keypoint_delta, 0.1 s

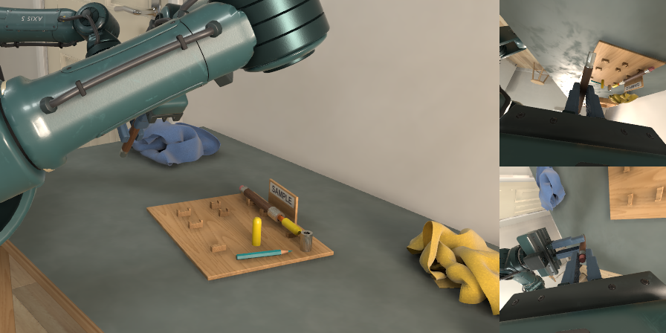R -156 271 998, -37 70 61, 33 71 -62, 13. L -178 311 1040, 36 71 -61, 86 0 51, 13. Base. Camera 1226, 1 33 94, 100 -3 0

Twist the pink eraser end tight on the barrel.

R499500501515507501484493498 L500500501490499493511499505 B500500500
